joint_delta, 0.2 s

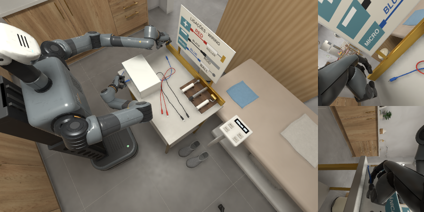R joints 70 13 -120 103 -23 -69 69, 369 180 834, 76 5 -65, 11 97 20, 0, tips 17 37 107, 24 52 108, 6 44 67, -13 42 59. L joints 46 42 -44 80 25 -68 44, 730 266 944, 5 20 -98, -99 -9 -7, 10, tips 18 -28 107, 26 -65 109, 6 -44 75, -13 -40 67. Torso joints 682. Base. Camera 293 -487 1827, 19 35 -92, 88 -47 0

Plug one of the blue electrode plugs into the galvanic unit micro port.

R500502501493500502501500t501509498i500493497m500500498r500500499 L503497498492501503498500t500500500i500500500m500500500r500500500 B500500500
